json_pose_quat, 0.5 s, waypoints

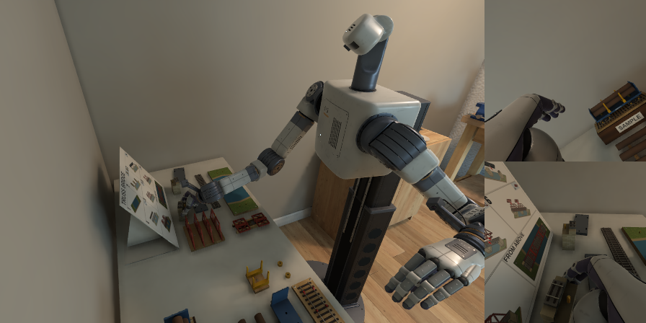R 663 -142 46, 57 0 -82, -1 -100 -1, 51, tips 15 13 124, 24 78 125, 6 79 125, -10 41 58, -22 41 53. L 209 499 328, 56 14 -82, -79 -21 -58, 96, tips 15 12 123, 21 -106 124, 4 -106 125, -13 -107 122, -28 -104 102. Base. Camera 568 729 778, -16 -85 -51, -98 18 1
{"right": {"position": [0.663, -0.142, 0.046], "rotation": [0.002, -0.954, 0.006, -0.301], "gripper": 0.051, "thumb": [0.015, 0.013, 0.124], "index": [0.024, 0.078, 0.125], "middle": [0.006, 0.079, 0.125], "ring": [-0.010, 0.041, 0.058], "little": [-0.022, 0.041, 0.053]}, "left": {"position": [0.209, 0.499, 0.328], "rotation": [0.238, -0.754, 0.583, -0.186], "gripper": 0.096, "thumb": [0.015, 0.012, 0.123], "index": [0.021, -0.106, 0.124], "middle": [0.004, -0.106, 0.125], "ring": [-0.013, -0.107, 0.122], "little": [-0.028, -0.104, 0.102]}, "base": [0.000, 0.000, 0.000]}

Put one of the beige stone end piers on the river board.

{"right": {"position": [0.641, -0.144, 0.067], "rotation": [0.002, -0.960, -0.067, -0.271], "gripper": 0.036, "thumb": [0.016, 0.036, 0.121], "index": [0.023, 0.067, 0.124], "middle": [0.006, 0.068, 0.123], "ring": [-0.011, 0.043, 0.056], "little": [-0.021, 0.041, 0.051]}}
